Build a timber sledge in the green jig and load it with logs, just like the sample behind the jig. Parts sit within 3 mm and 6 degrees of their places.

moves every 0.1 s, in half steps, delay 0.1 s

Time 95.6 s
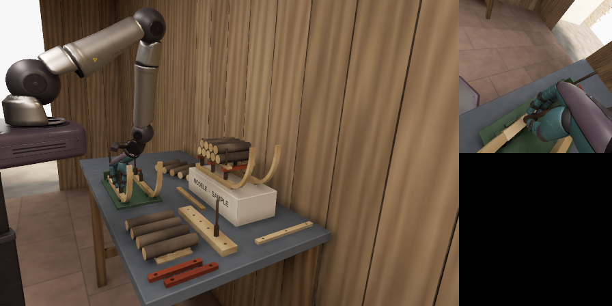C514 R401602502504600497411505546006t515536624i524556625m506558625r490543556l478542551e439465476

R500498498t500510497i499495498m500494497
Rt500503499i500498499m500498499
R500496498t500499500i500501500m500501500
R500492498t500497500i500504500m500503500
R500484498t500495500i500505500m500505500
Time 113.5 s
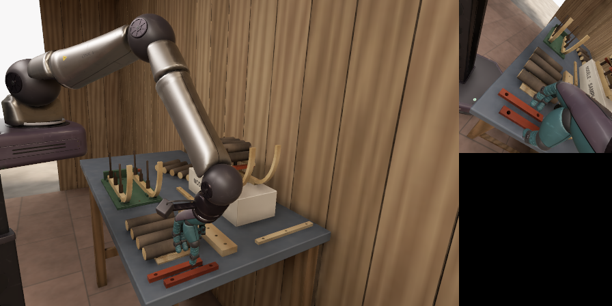C514 R481601394500600501445499584042t515518625i524576626m506575625r490540566l479539560e458483411

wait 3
R496498501
R495498503
hold
hold
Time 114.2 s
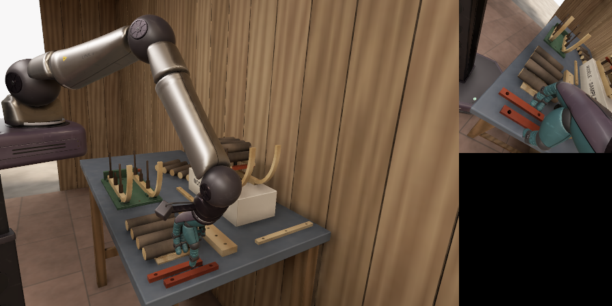C514 R480601394500600501445500584042t515518625i524576626m506575625r490540566l479539560e458483411

hold
R498514500t500504500i500496500m500496500
R498532500t500508499i499495499m500496499r500500499l500500499
R498552500t500503500i500497500m500497500r500501500
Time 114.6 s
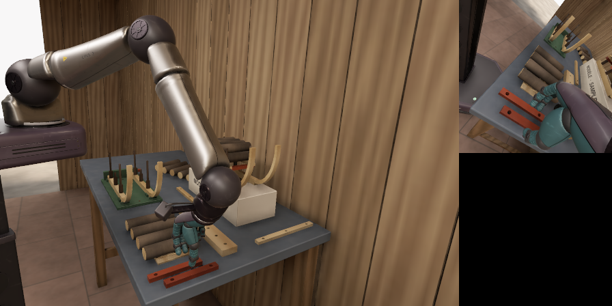C514 R480604394500600501445499584035t515522624i524572626m506572625r490540566l479539560e458485411

R500558500498500500500t500509498i500494499m500496499r500500499e510548488
R498554500t500498500i501500500m500500501r500500501
R498542500i500501500
R498526500
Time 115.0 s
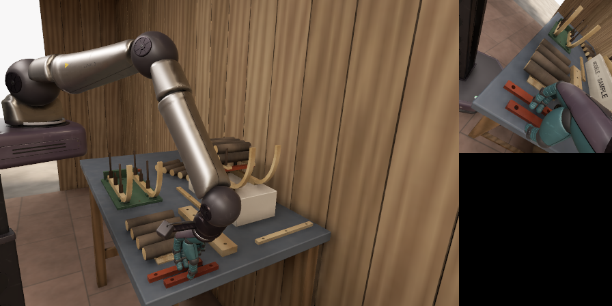C514 R480613394499600500445500584032t515524624i524570625m506571626r490540566l479539559e460492409

R498510500
hold
hold
hold
Rm500500499
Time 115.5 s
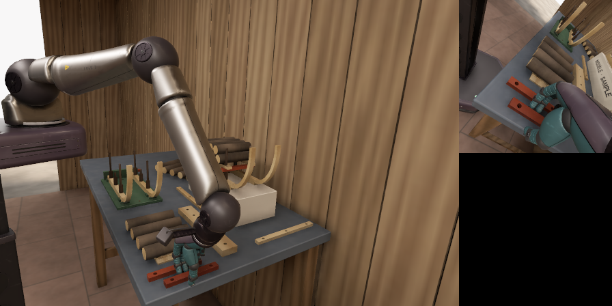C514 R480615394500600500445500584034t515522624i524571625m506571625r490540566l479539559e460493409

Rt500504500i500495500m500494500
Rm500495500
Rt500504500i500495500m500496500
Rt499500500i500499500
Rt500506499i500497499m500496499r500500499
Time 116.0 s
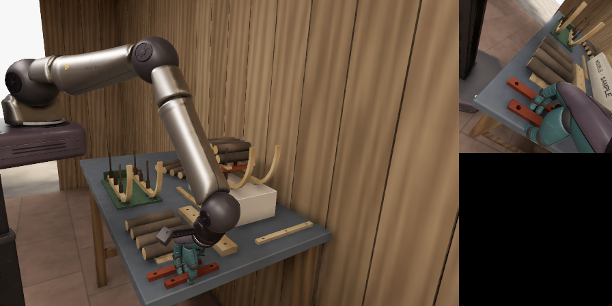C514 R480615394500600500445500584025t515526624i524566625m506566625r490540566l479539559e460493409

Rt500502500i500499500m500499500
R498502500t501506499i500497499m500497499
R498506500t500498500i500501500m500501500
R498506500t500499501l500500501
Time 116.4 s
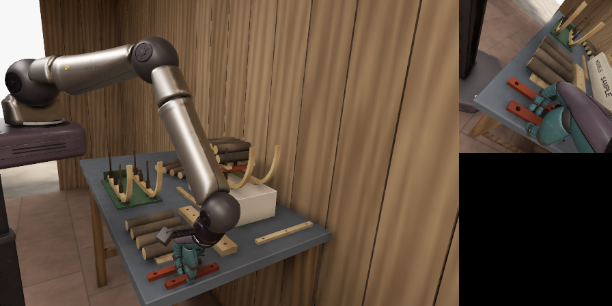C514 R480615394500600500445500584018t515530623i524563625m506564625r490540566l479539559e460494409

Ri500502501
hold
Rt500499500
R498502500
Rt500498500
Rt500504500i500495500m500496500
hold
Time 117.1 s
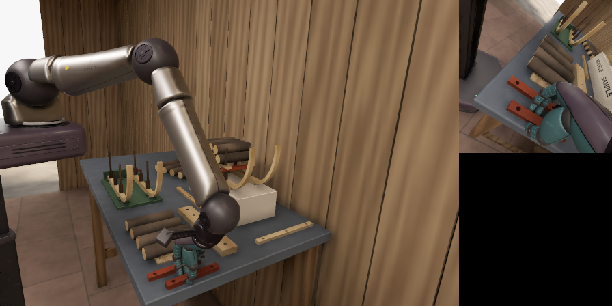C514 R480616394499600500445500584020t515529624i524565626m506564625r490540566l478539560e460494409

Ri500494499m500496500
Rt500499500i500493499m500501500
R498502498t500501500i500498500m500499500
Rt501511497i499495498m500495498r500500499l500501498
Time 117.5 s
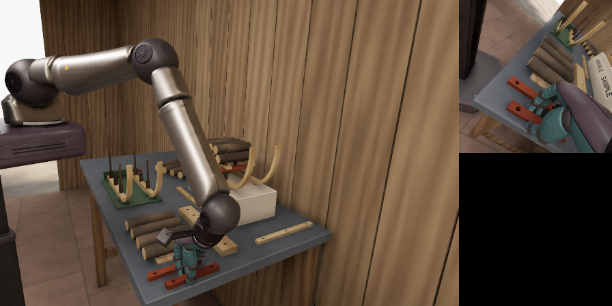C514 R480616394499600500445500584016t515531624i524561626m506563625r490540566l478539560e460494409

Rt502523492i498490496m499490496r500500497l501500497
Rt503529488i497487495m499487494l501501497
R496494501r500500497l501501497
R498478502t504527489i498487495r500500497
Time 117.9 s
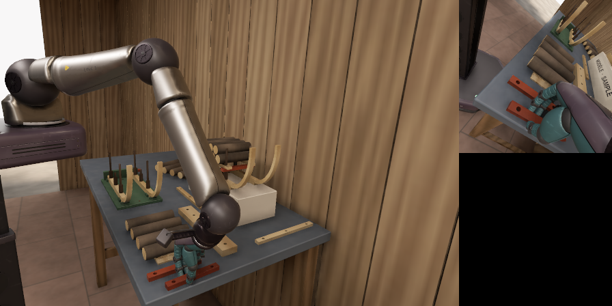C514 R480616394500600500445500584012t515533624i523560625m506561625r490540562l479540556e460494409

R496454503i498486495r500500497l500500498
R495430505r500500497l500500498
R489412515e483422516
R481404526r500501497l500501498
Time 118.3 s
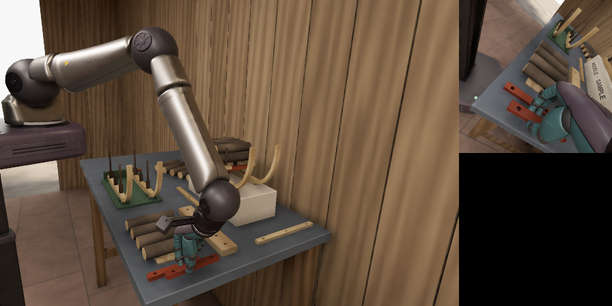C514 R480605395500600500445500584012t515533624i523560625m506561625r490540559l479540554e459485411

R472402542
R462404555
R453410569r499501499l500501499
R445420582
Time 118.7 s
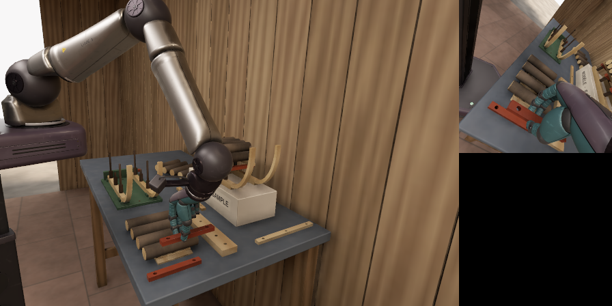C514 R474588404500600499445501584012t515533624i523560625m506561625r490541557l478541552e453467419

R439430592e449412551
R434440597r500502499l500500499
R431448602
R429454604
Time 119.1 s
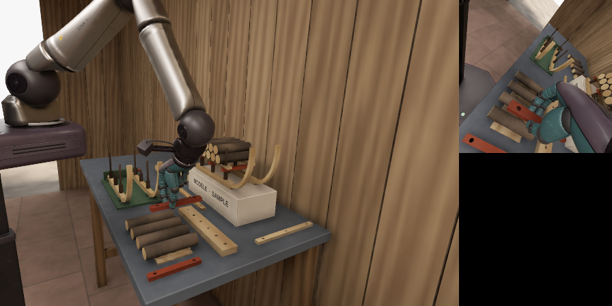C514 R463577421500600499445501584012t515533624i523560625m506561625r490543556l478542551e443452429

R430460606502500500500
R428464606e440444539
R428470606
R428472606
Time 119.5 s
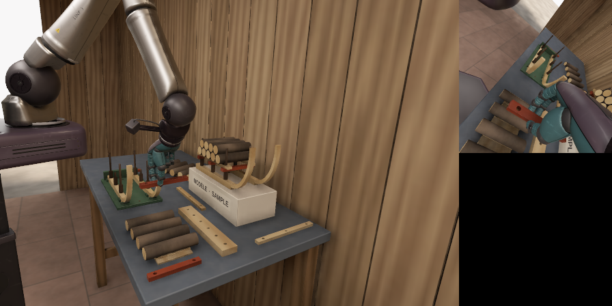C514 R451570441500600500445500584012t515533624i523560625m506561625r490543556l478542551e432441437

R428476606
R428480608
R426482609
R426484609
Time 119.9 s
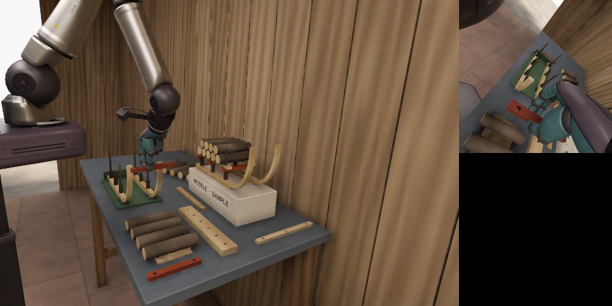C514 R438567460500600500445500584012t515533624i523560625m506561625r490543556l478542551e422435444

R426484607e451478522
R428486606
R428488606
R428490608
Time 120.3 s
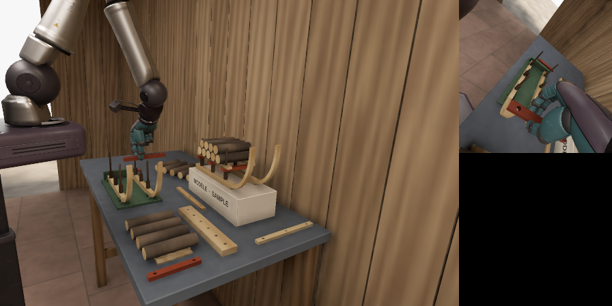C514 R425564480500600500445500584012t515533624i523560625m506561625r490543556l478542551e414431449

R428496608
R428504606
R434520597
R445538581502502500500
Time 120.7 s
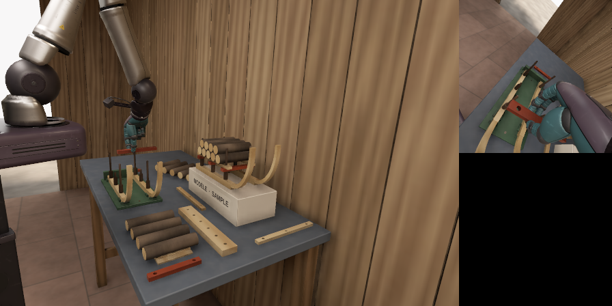C514 R413565499500600499445501584012t515533624i523560625m506561625r490543556l478542551e410431456

R461548557
R478550533t503526489
R491540514e543534522
hold
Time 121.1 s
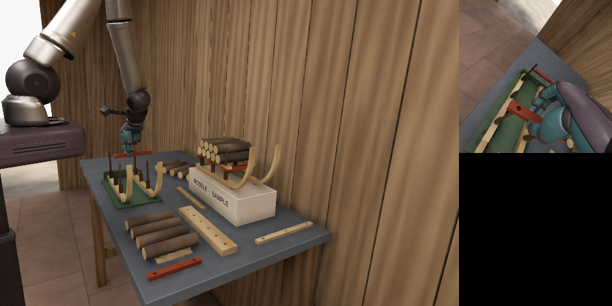C514 R408574508500600500446500584012t515534624i523561625m506561625r490543556l478542551e417438464

hold
hold
hold
R500500498
hold
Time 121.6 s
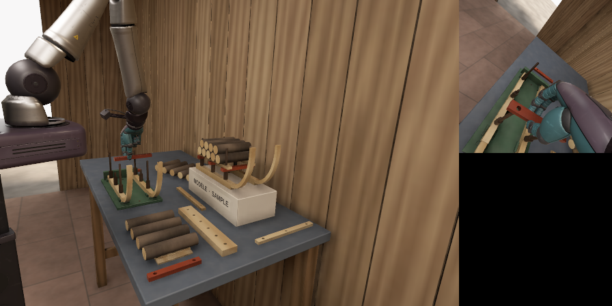C514 R407575508500600500446500584012t515534624i523561625m506561625r490543556l478542551e419439464

R502506498500500502500
R503514495499502504500
R503520495
R501520496
